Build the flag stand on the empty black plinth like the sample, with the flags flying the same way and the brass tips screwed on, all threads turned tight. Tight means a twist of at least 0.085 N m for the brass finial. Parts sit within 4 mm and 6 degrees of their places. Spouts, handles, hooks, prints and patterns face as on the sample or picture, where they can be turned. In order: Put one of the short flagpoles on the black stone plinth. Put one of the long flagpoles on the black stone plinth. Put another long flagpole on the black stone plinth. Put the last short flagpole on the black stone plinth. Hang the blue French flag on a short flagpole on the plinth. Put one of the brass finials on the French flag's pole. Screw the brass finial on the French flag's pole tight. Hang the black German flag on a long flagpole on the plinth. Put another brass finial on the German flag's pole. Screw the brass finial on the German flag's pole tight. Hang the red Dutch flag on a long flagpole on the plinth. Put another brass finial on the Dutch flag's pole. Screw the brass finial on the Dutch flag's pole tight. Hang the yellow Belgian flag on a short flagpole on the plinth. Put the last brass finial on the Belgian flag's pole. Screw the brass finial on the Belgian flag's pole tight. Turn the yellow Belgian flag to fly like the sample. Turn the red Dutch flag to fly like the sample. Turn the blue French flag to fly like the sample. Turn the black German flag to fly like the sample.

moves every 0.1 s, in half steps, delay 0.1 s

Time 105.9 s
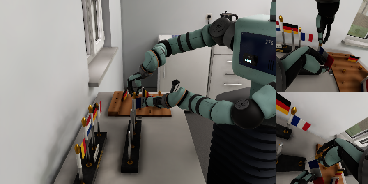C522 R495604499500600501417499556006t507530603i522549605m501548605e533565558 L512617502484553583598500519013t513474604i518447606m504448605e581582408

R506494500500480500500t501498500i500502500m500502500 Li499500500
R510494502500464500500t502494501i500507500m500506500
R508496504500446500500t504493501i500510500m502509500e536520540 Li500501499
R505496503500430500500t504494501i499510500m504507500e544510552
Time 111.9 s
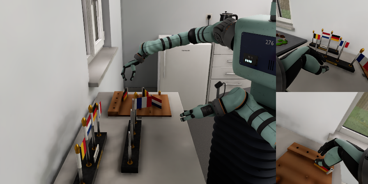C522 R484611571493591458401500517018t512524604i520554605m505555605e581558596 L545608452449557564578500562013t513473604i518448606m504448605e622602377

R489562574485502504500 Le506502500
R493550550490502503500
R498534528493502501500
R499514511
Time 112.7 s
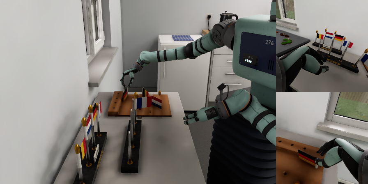C522 R480627589489584446402500520018t512524604i520554605m505555605e576575588 L546609450447557562576500565013t513473604i518448606m504448605e625603376

R501506492
R498516486501500502500
R499522483
R499524483t500502500i500497500m500497500
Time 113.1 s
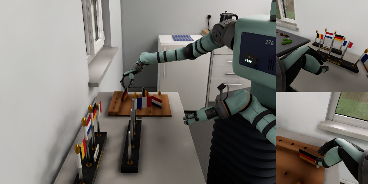C522 R480629587489584447402500520018t512524604i520554605m505555605e576577587 L546609450447557562576500565013t513473604i518448606m504448605e625603376

R500522484t500504500i500495500m500495500
R500516487i500495500m500495500
R501508492t500504500i500494500m500495500
Rt500504500i500494500m500495500
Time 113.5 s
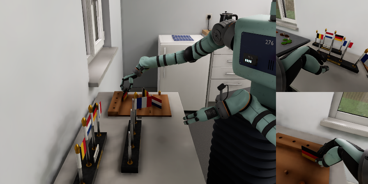C522 R479635584489584447402500520011t512527604i520550606m505551605e575580584 L546609450447557562576500565013t513473604i518448606m504448605e625603376

Ri500494500m500495500
Rt500504501i500495500m500495500
Rt500504501m500495500
Rt500505500m500497500
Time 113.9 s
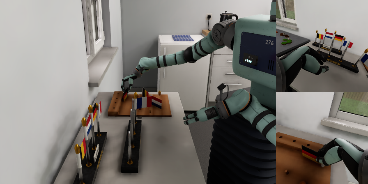C522 R479635584489584447402500520002t512530605i520544606m505545606e575580584 L546609450447557562576500565013t513473604i518448606m504448605e625603376

Rt501505498i499496499m500498499
Rt501510496i498493498m499496497
Rt501514494i498492497m499494496
hold
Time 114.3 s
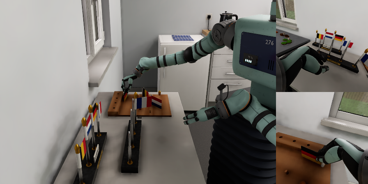C522 R479635584489584447402500520000t513532605i520542606m505543606e575580584 L546609450447557562576500565013t513473604i518448606m504448605e625603376

R503492500
R503478500i499495498
R502462499
R498446494
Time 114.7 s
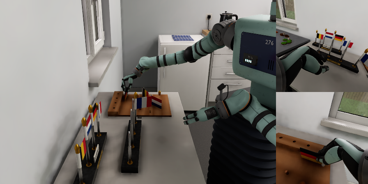C522 R479635584489584447402500520000t512532605i520541605m505543605e575579585 L546609450447557562576500565013t513473604i518448606m504448605e625603376

R493432488500502500500
R484422474500504500500
R475416458500506500500
R477416444500508500500
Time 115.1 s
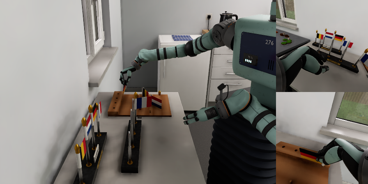C522 R477620581488584447402500522000t512531605i520540605m505543605e576571590 L546609450447557562576500565013t513473604i518448606m504448605e625603376

R483420433500508500500
R490428422498508501500
R499436415498508501500e485444507
R505444410497506500500
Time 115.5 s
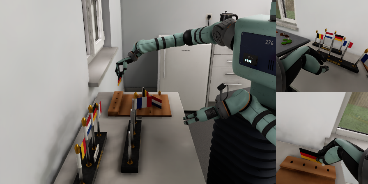C522 R472604567485584449404499528000t512531605i520540605m505543605e574555594 L546609450447557562576500565013t513473604i518448606m504448605e625603376

R511452404497506500500
R517460402500508500500t503514495
R519464401498508501500
R521470401497508500500
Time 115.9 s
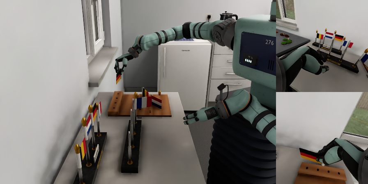C522 R474594546482585450406499533000t512531605i520540605m505543605e570547594 L546609450447557562576500565013t513473604i518448606m504448605e625603376

R524474401499508498500
R526478400500508500500
R527482399498506501500
R529484397497506500500
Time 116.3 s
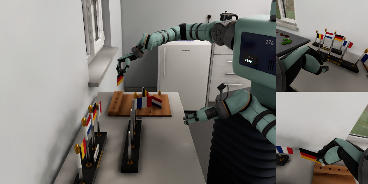C522 R479589524479585451408499539000t512531605i520540605m505543605e562550590 L546609450447557562576500565013t513473604i518448606m504448605e625603377

R529486397499508498500
R527488399499508498500
R527488399499506498500
R527490399500506500500
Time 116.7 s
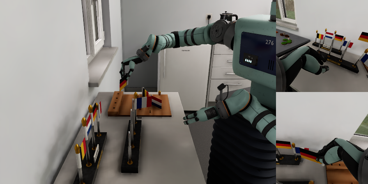C522 R484586502476584452410500544000t512531605i520540605m505543605e549559579 L546609450447557562576500565013t513473604i518448606m504448605e625603377

R527490399500506500500
R524490404500506500500
R519492416500506500500
R514498442500504500500
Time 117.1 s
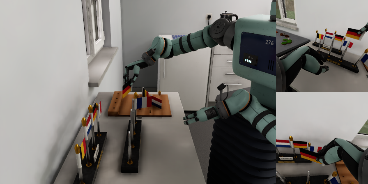C522 R489585480474584453413500548000t512531605i520540605m505543605e536569559 L546609450447557562576500565013t513473604i518448606m504448605e625603377

R510504465498502501500
R507502486
Rt503515494i498496498
hold
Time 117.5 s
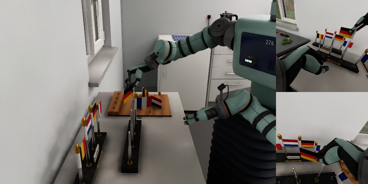C522 R491586470472584453414500550000t512531605i520540605m505543605e533572549 L546609450447557562576500565013t513473604i518448606m504448605e625603377

hold
R502498499
hold
R502500499500500497500
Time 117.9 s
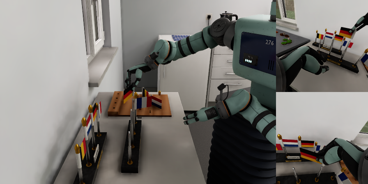C522 R491586471472584453414500550000t512531604i520540605m505543605e533572549 L546609450447557562576500565013t513473604i518448606m504448605e625603377

R500506500496500493500
R498508501495502491500
R500510503496502493500
R501512502497500497500
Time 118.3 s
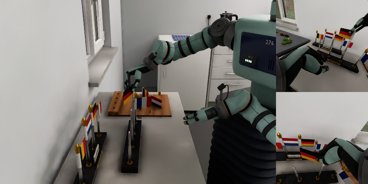C522 R491587471476584451414505551000t512531604i520540605m505543605e533573550 L546609450447557562576500565013t513473604i518448606m504448605e625603377

R500514500
R502516499
R504524499
R503532500
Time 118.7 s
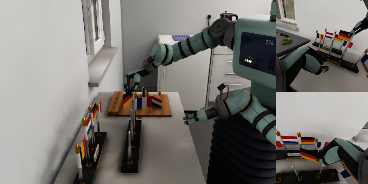C522 R490591471477584450414507551000t512531604i520540605m505543605e534574550 L546609450447557562576500565013t513473604i518448606m504448605e625603377

R503540500
R503542500
R503538500
R503526500
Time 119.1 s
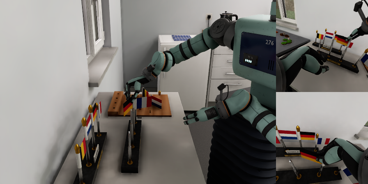C522 R491599471477584450414507551000t512531604i520540605m505543605e537578551 L546609450447557562576500565013t513473604i518448606m504448605e625603377

hold
R503498500
Ri499497499
hold
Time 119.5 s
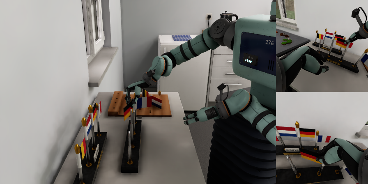C522 R491604471477584450414507551000t512531604i520540605m505543605e538580552 L546609450447557562576500565013t513473604i518448606m504448605e625603377

Rt502508497i500498499m500497498 L494492505
Rt500499500i500499500m500499500 L482484515501502502500
Rt500499500i499500500m500501500 L466480531501504502500
Rt500499500i500502501m500502500 L451478544501504502500e441496536
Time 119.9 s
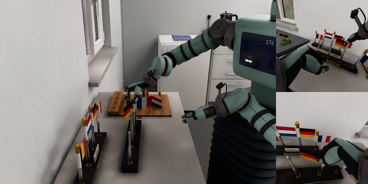C522 R491604471477584450414507551000t512530604i520541605m505543605e538580552 L544608452447557563576500565013t513473604i518448606m504448605e622603378

Rt500499500i500503501m500503500 L442480552501504502500e433490541
Rt500498500i500503501m500503500 L438484554504506502500e434486542
R505488503t501492500i500512501m500509500 L438492554504506502500e439482543
R511472509t501488500i500516500m500513500 L438498554503504503500e444480545
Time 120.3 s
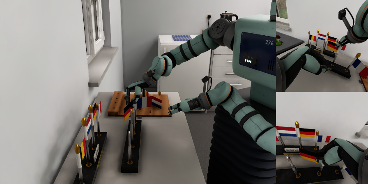C522 R490604471477584450414507551004t512528605i520543606m505546605e538580552 L532605463449555566579500562013t513473604i518448606m504448605e609601387

R513456518t501491500i500514499m500511500 L440504553503504503500e448478544
R515446524t500496500i501511499 L442512549501506502500e454478541
R505448525504490502500i501504499 L451512541501504502500e461480538
R488456523508472504500 L465506532
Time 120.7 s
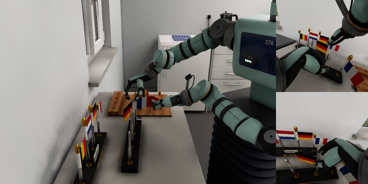C522 R493596475477584450414507551028t513518605i520559606m505559605e538576555 L517606475451554568581500559013t513473604i518448606m504448605e597597397

R475464526511458504500t500499500i500501499m500502500 L474502525
R469470534514452504500 L480498520
R473478546513448503500 L487496513
R484488558511448501500 L497496505
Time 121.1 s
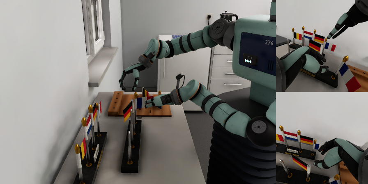C522 R488589481489587453403501525030t512518605i520561605m505560605e539566565 L510608481451553569581500558013t513473604i518448606m504448605e592594404

R496500564511448501500
R506510566514446501500
R511520569515448503500
R518530571514450504500 L502498499
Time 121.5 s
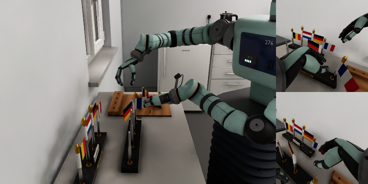C522 R486589495506592460401500485031t512518605i520561605m505561605e547555579 L510607482451553569581500558013t513473604i518448606m504448605e592594405

R524540572515450506500
R528548573518448509500
R532556575517450511500
R533566577517456511500
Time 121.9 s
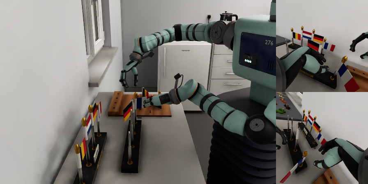C522 R491599512515596475414500449031t512518605i520561605m505561605e556549587 L509608482451553569581500558013t513473604i518448606m504448605e592594405

R535576575519460513500e544536518
R533580574517466514500
R529582569516476516500
R523582559514484517500
